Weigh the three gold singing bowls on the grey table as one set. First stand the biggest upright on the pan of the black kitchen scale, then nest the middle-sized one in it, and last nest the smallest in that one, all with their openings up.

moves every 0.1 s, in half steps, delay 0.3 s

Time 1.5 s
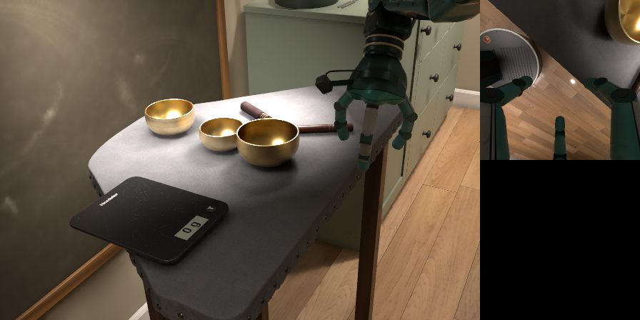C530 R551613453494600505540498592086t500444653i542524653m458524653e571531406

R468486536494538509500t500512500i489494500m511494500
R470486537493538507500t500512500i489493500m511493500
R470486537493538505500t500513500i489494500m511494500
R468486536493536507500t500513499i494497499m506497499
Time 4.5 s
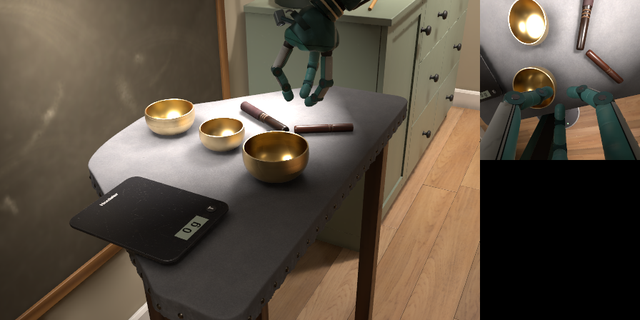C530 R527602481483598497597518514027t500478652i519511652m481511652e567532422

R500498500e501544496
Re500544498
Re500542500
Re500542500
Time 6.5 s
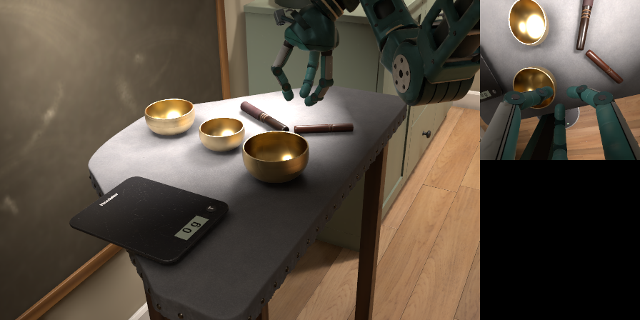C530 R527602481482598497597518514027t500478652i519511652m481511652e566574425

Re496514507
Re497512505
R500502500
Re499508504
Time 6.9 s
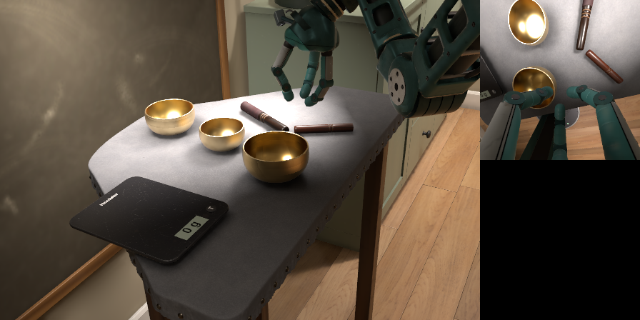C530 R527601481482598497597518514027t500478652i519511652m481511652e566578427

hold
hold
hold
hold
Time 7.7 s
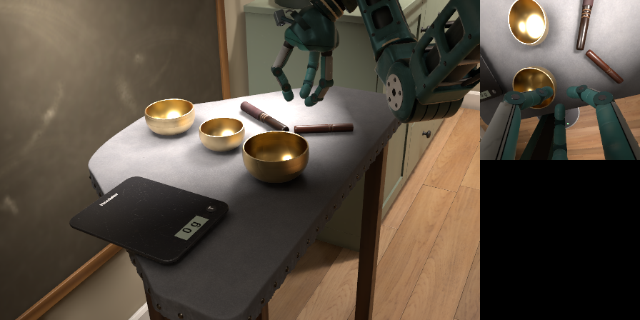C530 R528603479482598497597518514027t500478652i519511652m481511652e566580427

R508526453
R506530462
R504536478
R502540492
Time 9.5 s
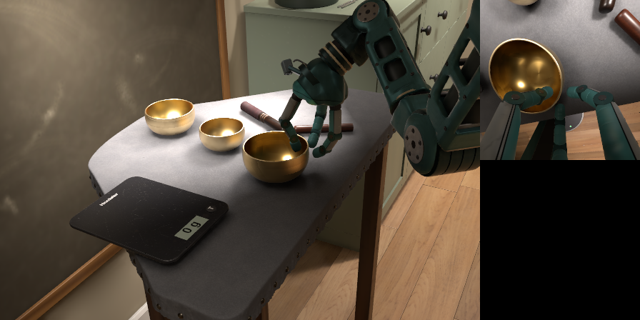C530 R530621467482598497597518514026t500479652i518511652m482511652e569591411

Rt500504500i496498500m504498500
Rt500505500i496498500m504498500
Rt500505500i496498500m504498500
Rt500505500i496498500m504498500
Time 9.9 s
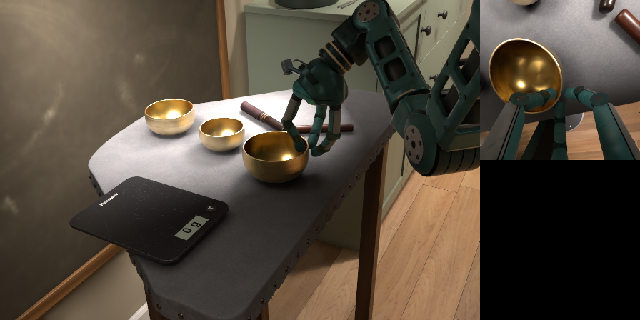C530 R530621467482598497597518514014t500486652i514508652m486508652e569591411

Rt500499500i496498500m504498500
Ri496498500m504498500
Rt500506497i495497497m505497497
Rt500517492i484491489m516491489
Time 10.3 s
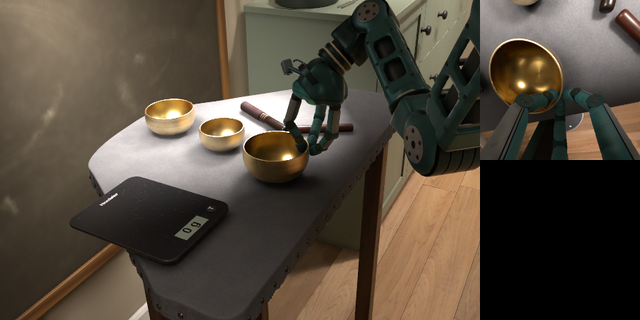C530 R529621467482598497597518514006t500488653i510506653m490506653e569591411

Rt500525486i475486480m525486480
Rt500527483i473485477m527484477
R500492500i474485478
R498480500
R493462496i474485478
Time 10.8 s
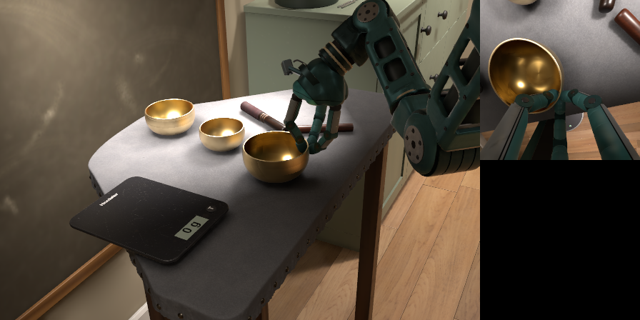C530 R530621467483598497598518514000t500489653i506503651m494504651e569591411

R487446493500504500500
R473438482500508500500
R452440468500512502500
R432454453500514502500
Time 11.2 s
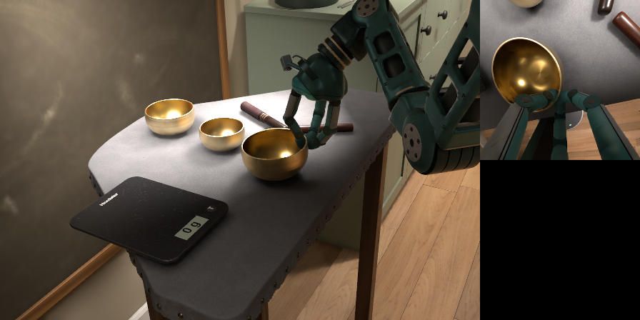C530 R529616466483599497598517513000t500488653i506503651m494503651e568590412

R419470447500514502500
R414484441500514502500
R414490441500514502500
R414490441502514502500
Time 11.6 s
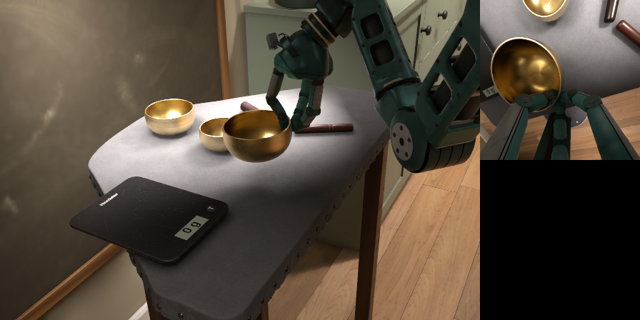C530 R518605459484599499599516505000t500488653i506503651m495503650e562590410

R412490441502514502500
R412494441500514502500
R414498441499514504500
R420506445501514504500
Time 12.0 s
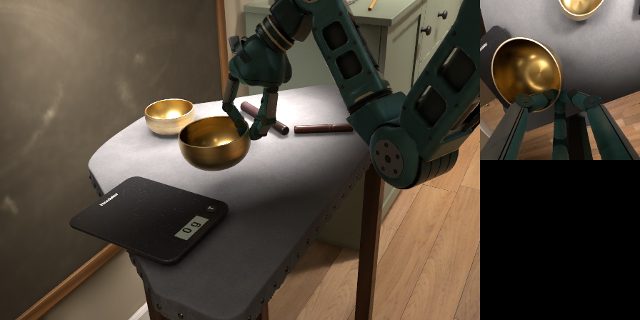C530 R499603447484599501599516495000t500488653i506503651m495503650e554591403

R428512453502512502500
R443518462500510502500
R459520473500508502500
R477514483
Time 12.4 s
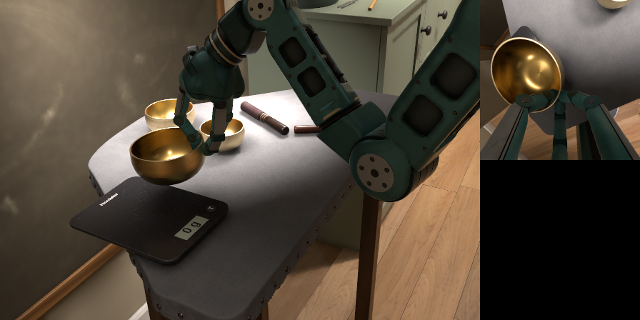C530 R481604435484599503597516484000t500488653i506503651m495503650e547591397

R491506492
hold
R502496500501500504500
hold
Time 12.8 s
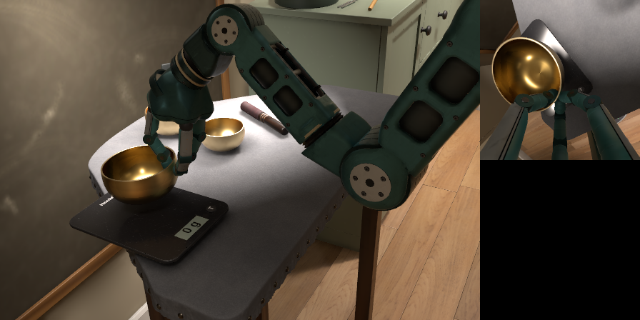C530 R473608430484599503597516480000t500488653i506503651m495503650e545591394

hold
R502508500501500506500
R504518501500500510500
R504522501500498510500
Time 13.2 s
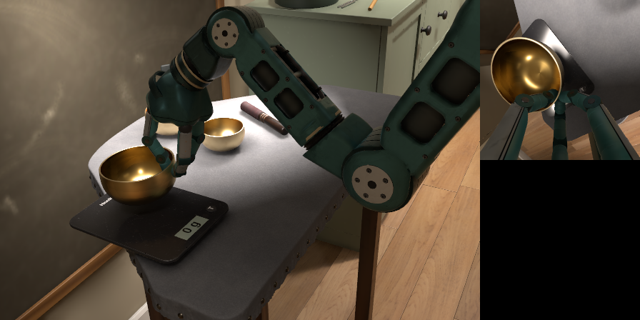C530 R473608430483599503596517480000t500488653i506503651m495503650e546591394

R502520500
R500518500
R500518498502500502500
R500514498
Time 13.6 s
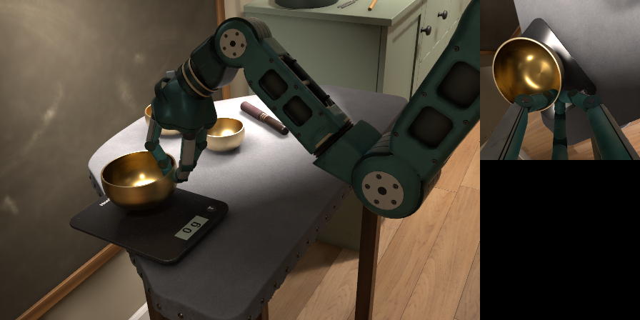C530 R474613431478598503596522481000t500488653i506503651m495503650e550593392

R500508500
hold
hold
hold
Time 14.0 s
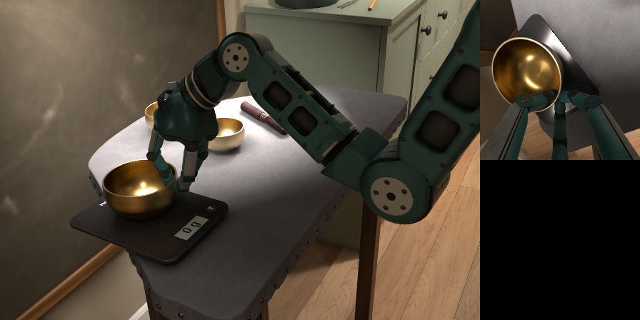C530 R473616430478598504596522481000t500488653i506503651m495503650e551594391

R502500498500500500500t500515492i486492490m514492490
Rt500501500i499500500m501500500
Rt500499500i501500500m499500500
R500500500t500498500i501501500m499501500
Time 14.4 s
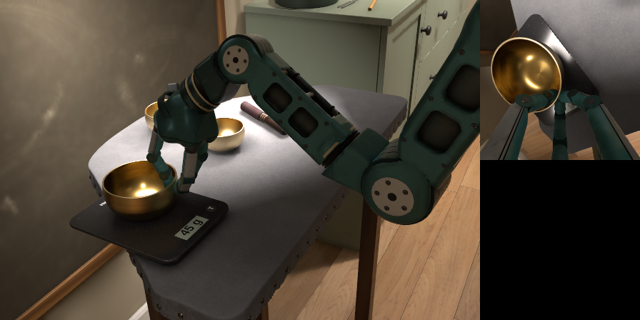C530 R473616431478597504596522481000t500488653i506503651m495503650e551594391

Rt500498499i502501499m499501499
Rt500498499m498501499
Rt500493499i508505500m492505500
Rt500493500i510506502m490506502
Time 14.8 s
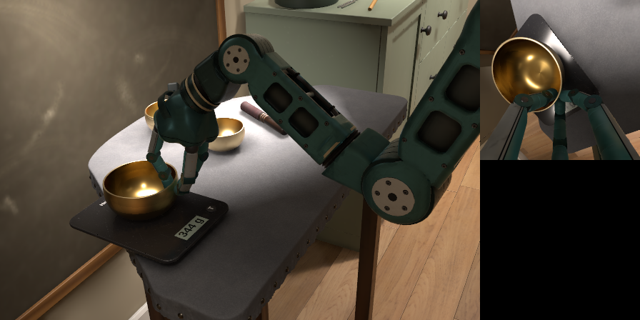C530 R473616430478597504596522481004t500486654i507504651m493504651e551594391

hold
Rt500498500
Rm497501501
Ri501501500
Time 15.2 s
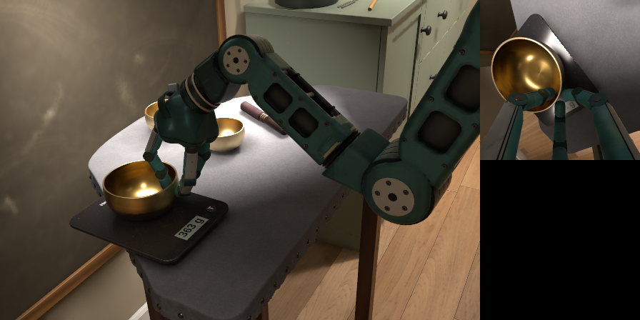C530 R473616430478597504596522481020t500479653i515509652m485509651e551594391

hold
hold
R501478506500502500500
R499458516500506500500
R497452542500512502500
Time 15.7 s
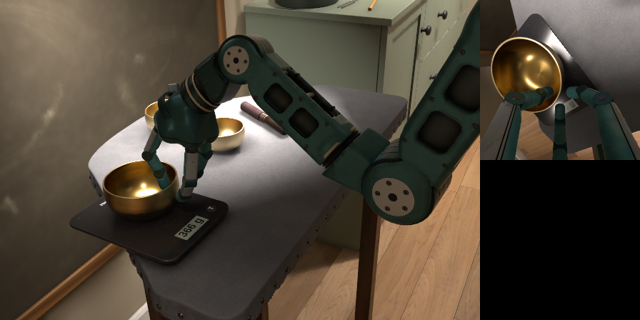C530 R473616430478597504596522481026t500478653i518511652m481511653e551594391

R496462567500516502500
R494478589502520502500
R494494599502522502500
R495506603501522504500
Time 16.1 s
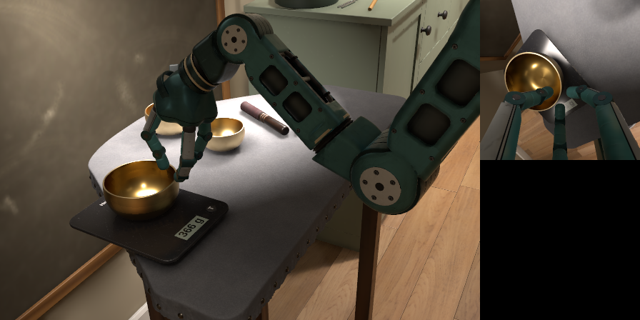C530 R473608438477597505594523474026t500478653i519511652m481511653e547591397

R495508603503520505500
R493510603504520503500
R493510603504522503500
R493512603504522503500
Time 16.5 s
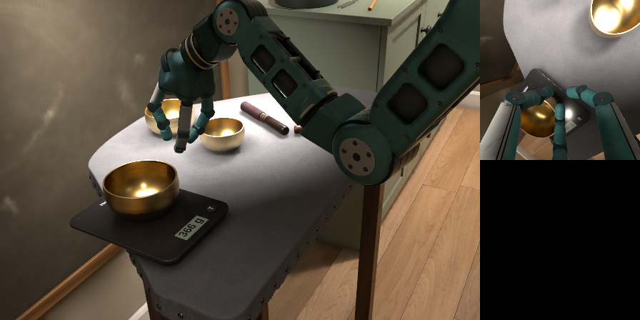C530 R472608460476597509588525460026t500478653i519511652m481511653e543586406

R493512603504522503500
R493510603505522503500
R494510601505522503500
R495510593504520503500
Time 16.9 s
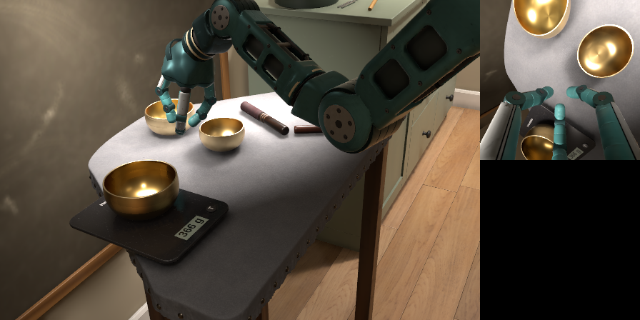C530 R470611484477596515579527446026t500478653i519511652m481511653e539579416

R494508580504516503500
R495506562504512503500
R497504544504510503500
R498502522
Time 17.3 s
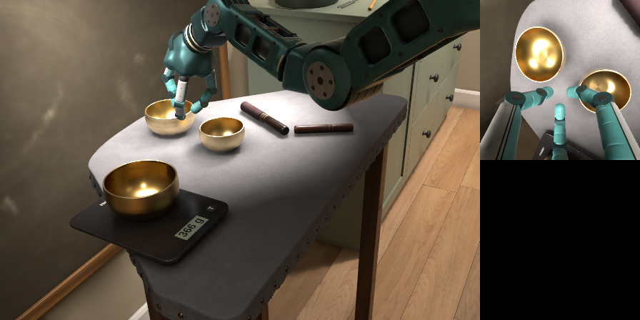C530 R470612501478596519572529437026t500478653i519511652m481511653e535567427

hold
R500500500
R500500500
R500502500t500502500i498499500m502499500
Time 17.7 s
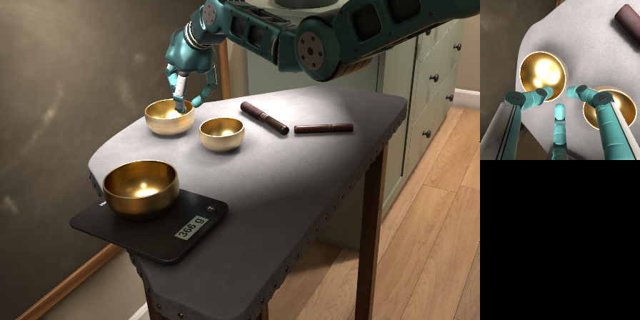C530 R469613507478595521569531434026t500478653i519511652m481511653e534562431

R498514498t500504499i496498499m505497498
R499528494t500502500i499499500m502499500
R499534494
R500530498
R500522500
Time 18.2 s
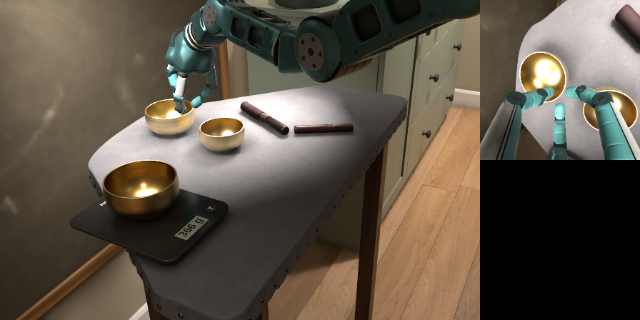C530 R469615507478595521569531434021t500481652i516509652m484509652e534563430

R500516500
R500510500
hold
hold
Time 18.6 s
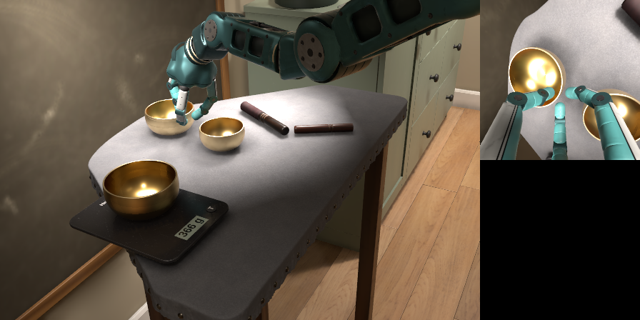C530 R469621507478595521569531434022t500481653i517510652m483510653e533562430

Rt500503500i498499500m503498500
Rt500505500i496498500m505497500
Rt500505500
Rt500505500i496498500m505497500
Rt500505500i496498500m505497500
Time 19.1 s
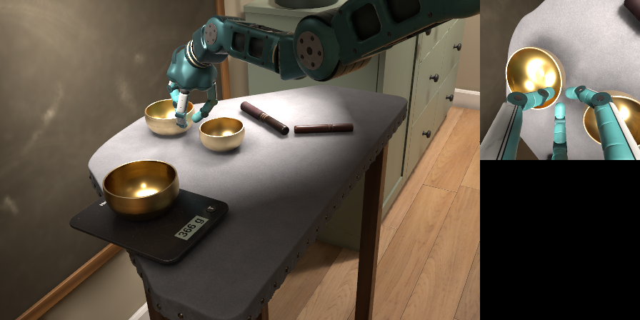C530 R469622507478595521569531434020t500482653i516509652m485509653e533562431

Rt500505500i496498500m505497500
Rt500500499i496498500m505497499
Rt500499499i496498500m501499499
Ri496498500
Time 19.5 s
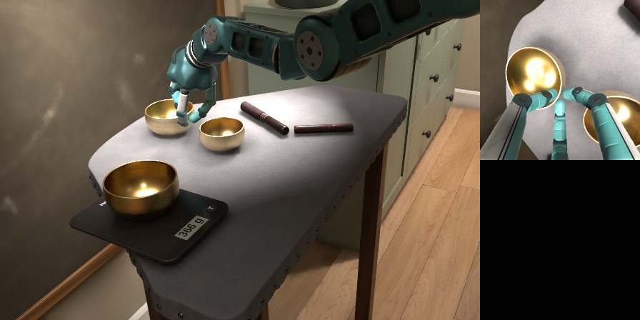C530 R469621507477595521569531434007t500488653i511506652m490506653e533562431

Ri496497500
Rt500506497i494497496m507496496
Rt500515493i483490488m519489488
Rt500523486i474485477m528484478
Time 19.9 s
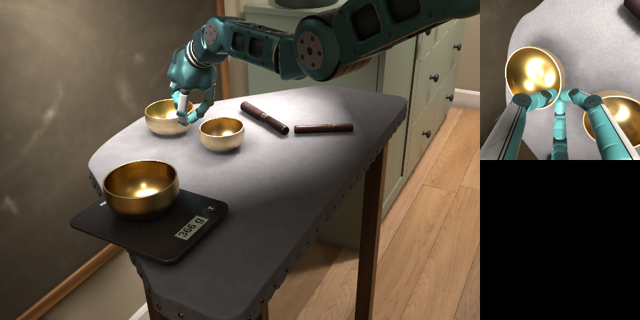C530 R469622507478595521569531434005t500486653i508504653m492505653e533562430

Rt500526484i472484475m529483475
R500494500
R500482498t500524485
R501468494
R500452482498494498500
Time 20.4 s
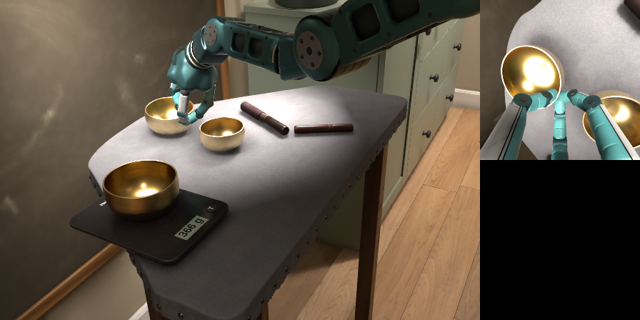C530 R469622506478595521569530434000t500489652i505503651m495503651e533562431

R499442465493486493500
R500442439492480490500
R500446418490478488500
R502456400489476485500
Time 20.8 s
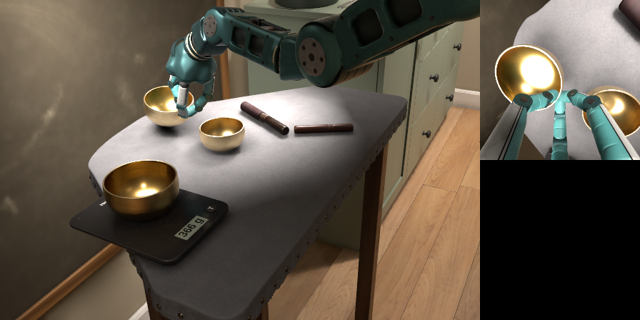C530 R469615504479596519571528436000t500489652i505503651m495503651e534565429

R501462394489474483500
R502470390489474483500
R502470390489474483500
R502470390491474482500
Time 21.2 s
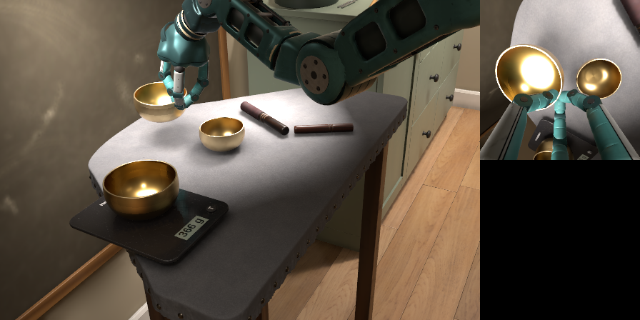C530 R470605486486599509583517447000t500489652i505503651m495503651e533570422

R500470390491474482500
R501470388491474482500
R500472390493474482500
R501478396495476483500
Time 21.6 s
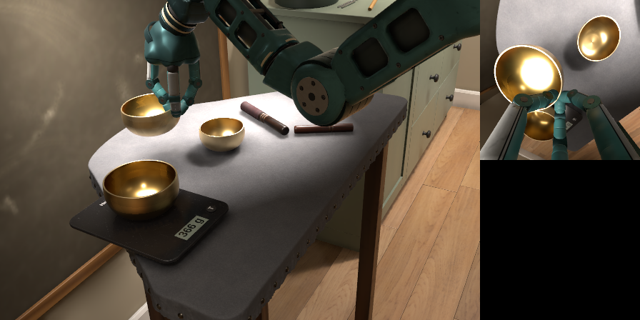C530 R470599463498600502593503462000t500489652i505503651m495503651e530573415

R502486409495480485500
R502498429494484489500
R500506449496488491500
R500504471
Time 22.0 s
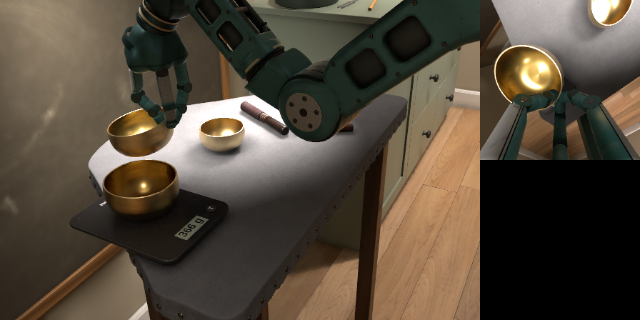C530 R471594441510599499597490479000t500489652i505503651m495503651e525574407

R500500490
hold
hold
R500514502496498499500
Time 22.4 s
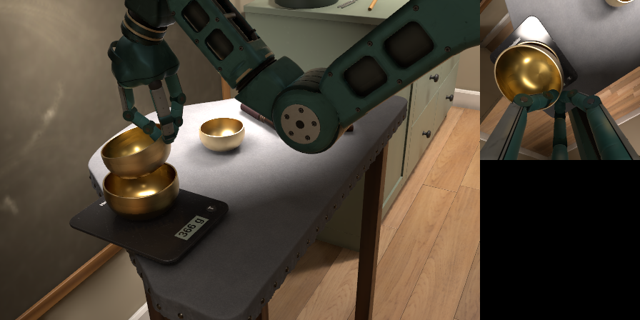C530 R471595432516599498598484486000t500489652i505503651m495503651e524575404

R498530502494496499500
R498536502494496499500
R498534502
R502532500498500500500
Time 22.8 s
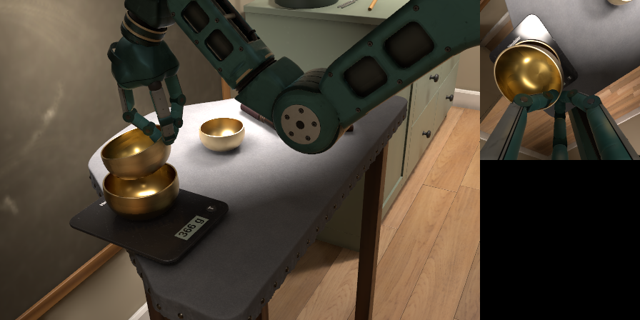C530 R471598432517598495598483488000t500489652i505503651m495503651e525575404

R502530498
R500524500
R500522500
R500518500
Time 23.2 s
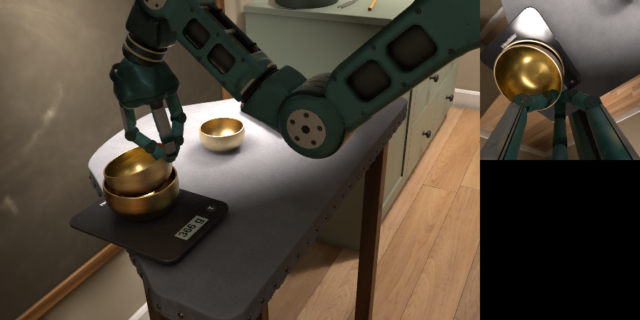C530 R471604432518598494598482489000t500489652i505503651m495503651e527577404

R500516500
R500510500
R500508500
hold
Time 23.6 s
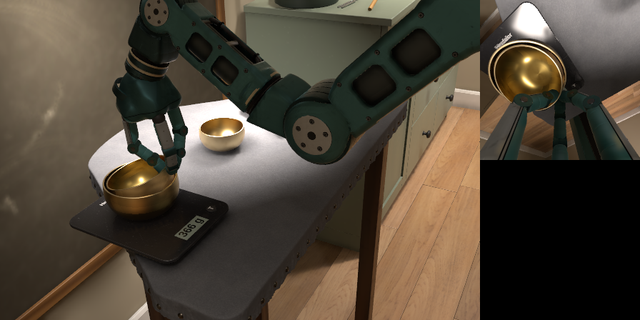C530 R471609432518598494598482489000t500489652i505503651m495503651e528579403

hold
hold
Rt500512494i485491490m515491490
R502494498t500501500i499500500m501500500
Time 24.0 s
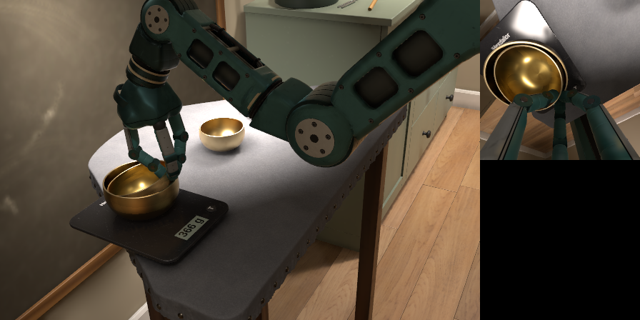C530 R470611432518598494598482489000t500489652i505503651m495503651e529579403

R502492498t500499500i501500500m499500500
R504492499t500499500i501501500m499501500
R504492501t500499499i501501499m499501499
R502494500t500498499i502501499m498501499
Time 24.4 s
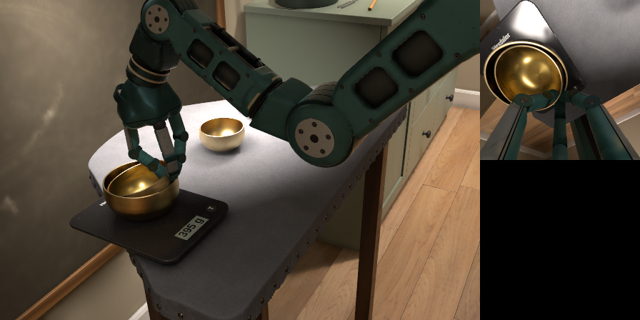C530 R471610432517598494598482489002t500487653i507504652m494504652e529579403

R502496500t500492499i509505500m491505500
Rt500490500i510506501m490506501
Rt500494500m491505501
Rt500499501
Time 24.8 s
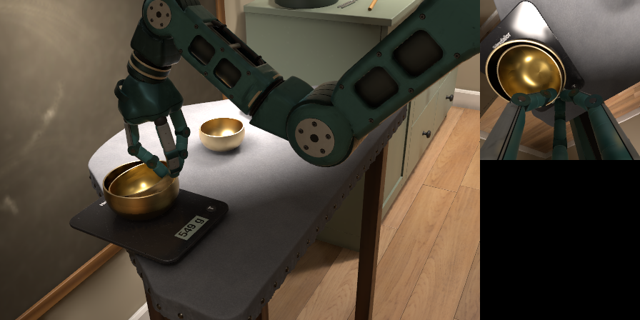C530 R471609432517598494598482489007t500485652i509505651m492505651e529579403

R502498502
R505488513t500501500i501501500
R512476529502500502500
R526480552501500504500
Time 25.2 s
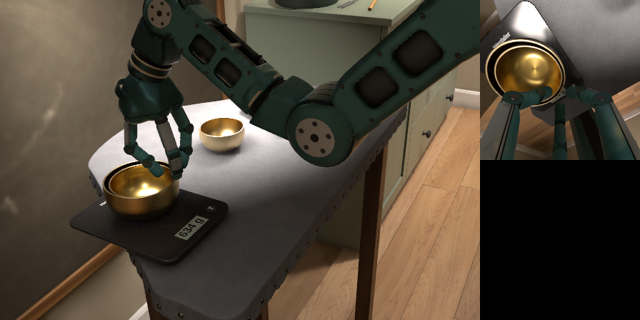C530 R471609432517598494598482489026t500477652i518510652m482510652e529579403

R536494573503500507500
R541508586502502509500
R543514590502502509500
R545516591502500509500
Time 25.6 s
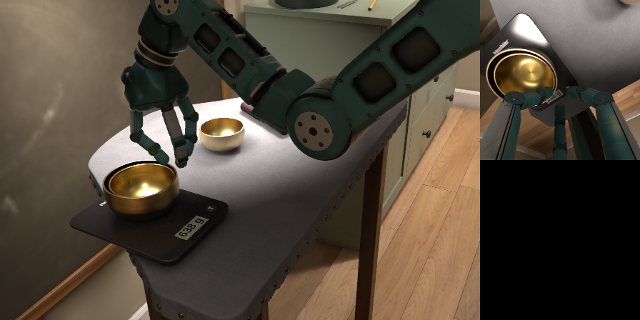C530 R475605440515599495598484489026t500478652i519511652m482511652e531578408

R545516591504500509500
R545516591504500509500
R544516593504500509500
R544516593504502511500
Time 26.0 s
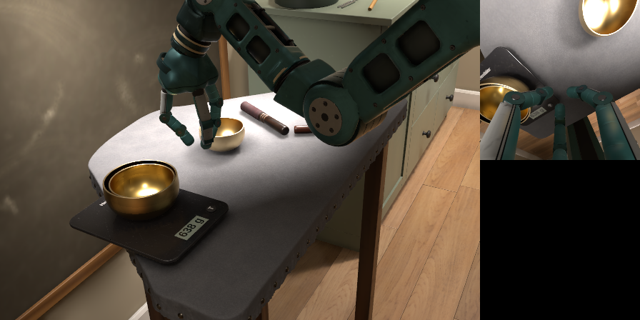C530 R485609461508600497599492488027t500478652i519511652m482511652e538578417

R543514590502502509500
R539514579502500509500
R533512570505500507500
R526510554503500505500
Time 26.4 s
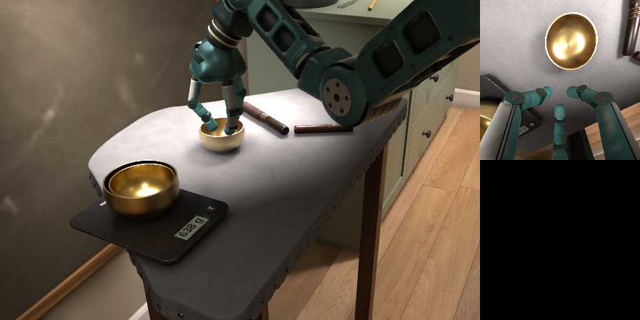C530 R493612478502600498599498487027t500478652i519511652m482511652e544574426

R519506539501500504500
R512502523
hold
R500498500502502500500
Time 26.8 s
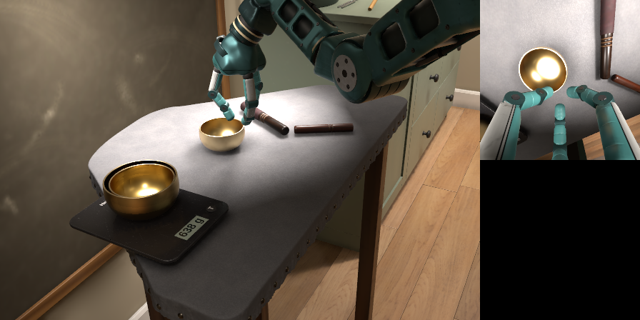C530 R499614492497600500599502487027t500478652i519511652m482511652e547569432

hold
hold
R499516496t500502500i498499500m502499500
R499530494t500502499i497498499m503498499
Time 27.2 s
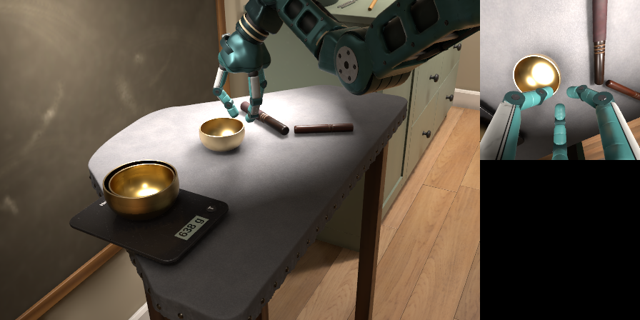C530 R500614494496600500599504486027t500478652i519511652m482511652e548570433

R499534494t500507497i491495496m509495496
R498530498t500501500i499499500m501499500
R500524500t500504499i495497498m505497498
R500518500t500498502i504502502m496502502
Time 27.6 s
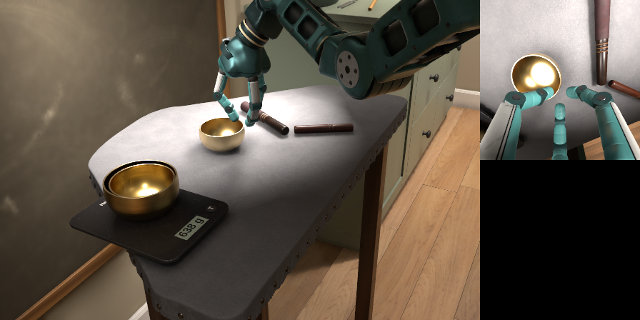C530 R500618493497600500599503486022t500480652i517510652m484509652e548571431

R500510500
hold
Rm498501501
hold
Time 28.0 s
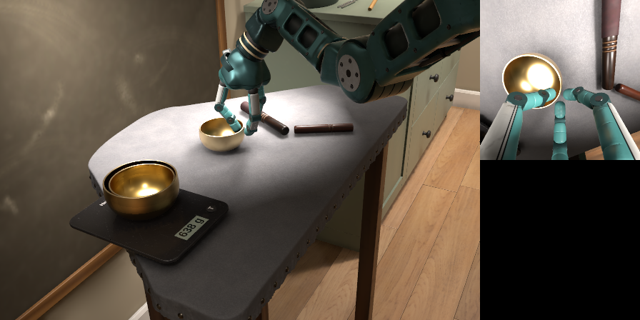C530 R500623493497600500599504486016t500482652i514508651m486508651e548571431

Rt500503500i499499500m501499500
Rt500505500i497498500m504498500
Rt500505500
Rt500505500i497498500m504498500
Rt500505500i497498500m504498500
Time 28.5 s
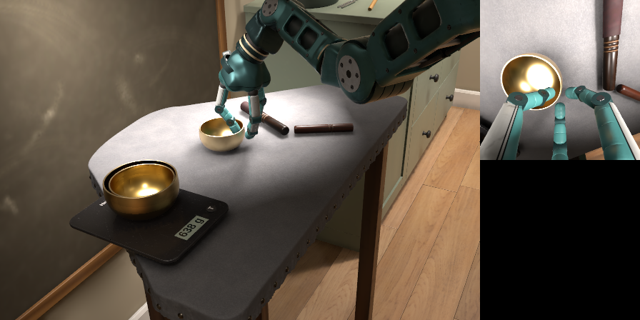C530 R500623493496600500599504486018t500484652i516509652m485509652e548572431

Rt500500499i497498500m504498500
Rt500499499i496498500m504498500
Rt500498500i496498500m504498500
Ri496498500m504498500
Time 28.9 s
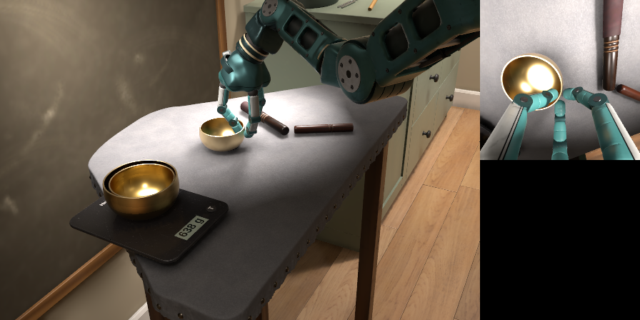C530 R500623493496600500599504486009t500487652i512507652m490506652e548572431

Ri496498500m504497500
Ri496498500m500500499
Ri496497500m499500500
Rt500507497i492495495m510494495
